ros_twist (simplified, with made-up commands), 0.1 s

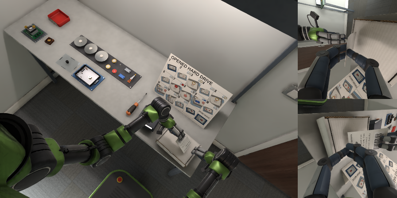R 529 -159 976, 3 67 -74, 4 74 67, 0, tips 0 -4 144, 12 5 146, -12 4 147. L 534 -47 1014, -2 -86 -51, 1 51 -86, 0, tips 0 5 142, 12 -6 145, -12 -6 145. Base. Camera 205 -35 2034, 35 23 -91, 62 -78 5

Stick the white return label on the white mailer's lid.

right_twist: {linear: {x: 0.000, y: 0.000, z: 0.000}, angular: {x: 0.00, y: 0.00, z: 0.00}}
right_gripper: {position: 0.000}
right_thumb: {thumb_x: 0.000, thumb_y: 0.000, thumb_z: 0.000}
right_index: {index_x: 0.000, index_y: 0.000, index_z: 0.000}
right_middle: {middle_x: 0.000, middle_y: 0.000, middle_z: 0.000}
left_twist: {linear: {x: -0.007, y: -0.003, z: 0.000}, angular: {x: 0.04, y: 0.03, z: -0.04}}
left_gripper: {position: 0.000}
left_thumb: {thumb_x: 0.000, thumb_y: 0.000, thumb_z: 0.000}
left_index: {index_x: 0.000, index_y: 0.000, index_z: 0.000}
left_middle: {middle_x: 0.000, middle_y: 0.000, middle_z: 0.000}
cmd_vel: {linear: {x: 0.000, y: 0.000}, angular: {z: 0.00}}
